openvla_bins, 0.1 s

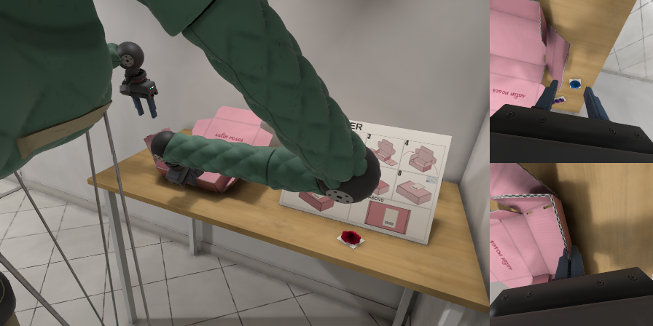R -168 60 1058, 23 51 83, -37 84 -40, 3. L -352 -181 1151, 8 78 62, -90 -21 38, 50. Base. Camera 562, 3 -90 -44

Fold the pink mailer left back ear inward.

121 128 129 127 127 129 0 128 128 128 128 128 128 116 128 128 128
